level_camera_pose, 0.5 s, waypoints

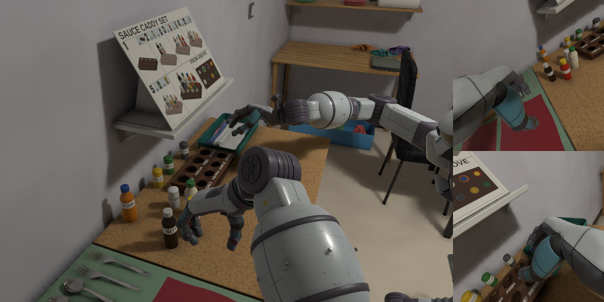R 29 614 1147, -84 52 -17, -20 0 98, 62, tips 21 17 153, 30 99 154, 6 99 154. L -27 556 521, 0 100 0, 94 0 -35, 61, tips 21 -17 153, 30 -99 155, 6 -99 155. Base. Camera 768, 0 53 85, 100 0 0
R507653537416552483480500598062t500500500i500500500m500500500 L493639380500600500594500465061t500500500i500500500m500500500 B500500500

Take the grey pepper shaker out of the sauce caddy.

R499658539413547484482500598062
